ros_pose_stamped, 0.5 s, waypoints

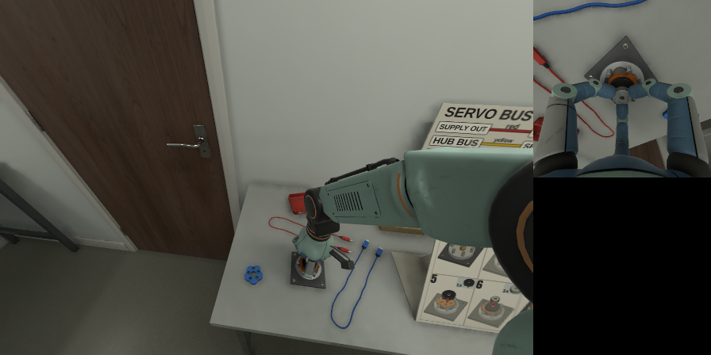R 361 134 51, 0 0 -100, -34 94 0, 20, tips 0 -18 132, 16 9 132, -15 9 132. Base. Camera 61 221 625, 74 10 -66, 13 -99 0
pose: {position: {x: 0.3609, y: 0.1345, z: 0.0506}, orientation: {x: 0.174, y: -0.985, z: -0.001, w: 0.002}}
gripper: {position: 0.0196}
thumb: {thumb_x: 0.0000, thumb_y: -0.0181, thumb_z: 0.1318}
index: {index_x: 0.0156, index_y: 0.0091, index_z: 0.1318}
middle: {middle_x: -0.0149, middle_y: 0.0087, middle_z: 0.1316}
base: {forward: 0.0000, left: 0.0000, turn_left: 0.000}

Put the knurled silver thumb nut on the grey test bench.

pose: {position: {x: 0.3604, y: 0.1346, z: 0.0505}, orientation: {x: 0.672, y: -0.741, z: 0.001, w: -0.002}}
gripper: {position: 0.0048}
thumb: {thumb_x: 0.0000, thumb_y: -0.0121, thumb_z: 0.1286}
index: {index_x: 0.0079, index_y: 0.0030, index_z: 0.1267}
middle: {middle_x: -0.0078, middle_y: 0.0049, middle_z: 0.1266}
